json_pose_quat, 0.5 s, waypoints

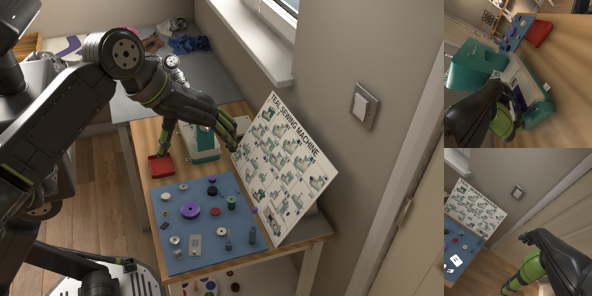R 360 -334 511, 0 0 -100, 100 0 0, 96, tips 15 -12 123, 21 106 124, 4 106 125, -13 107 122, -28 104 102. L 504 393 56, 34 1 -94, -1 100 0, 2, tips 18 -34 106, 18 -57 108, 6 -45 63, -10 -43 56, -22 -42 51. Base. Camera 260 -835 930, 22 73 -64, 96 -30 -1
{"right": {"position": [0.360, -0.334, 0.511], "rotation": [0.001, -0.708, -0.707, 0.000], "gripper": 0.096, "thumb": [0.015, -0.012, 0.123], "index": [0.021, 0.106, 0.124], "middle": [0.004, 0.106, 0.125], "ring": [-0.013, 0.107, 0.122], "little": [-0.028, 0.104, 0.102]}, "left": {"position": [0.504, 0.393, 0.056], "rotation": [0.171, -0.006, 0.985, 0.002], "gripper": 0.002, "thumb": [0.018, -0.034, 0.106], "index": [0.018, -0.057, 0.108], "middle": [0.006, -0.045, 0.063], "ring": [-0.010, -0.043, 0.056], "little": [-0.022, -0.042, 0.051]}, "base": [0.000, 0.000, 0.000]}

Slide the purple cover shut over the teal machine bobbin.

{"right": {"position": [0.361, -0.334, 0.511], "rotation": [0.000, -0.707, -0.707, 0.000]}, "left": {"position": [0.505, 0.390, 0.056], "rotation": [0.172, -0.009, 0.985, -0.001], "gripper": 0.000, "thumb": [0.018, -0.041, 0.102], "index": [0.021, -0.050, 0.104], "ring": [-0.010, -0.043, 0.055], "little": [-0.021, -0.041, 0.052]}, "base": [0.000, -0.001, 0.000]}
